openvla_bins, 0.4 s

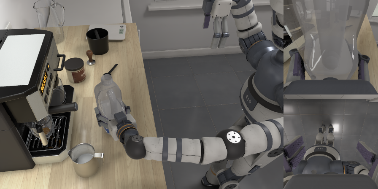R 243 -201 841, 0 71 71, -11 -70 70, 120. L -115 55 877, -43 -43 79, 89 -32 32, 84. Camera 1648, 0 -71 -70

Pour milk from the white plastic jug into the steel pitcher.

128 128 128 128 128 128 255 127 133 133 127 128 129 166
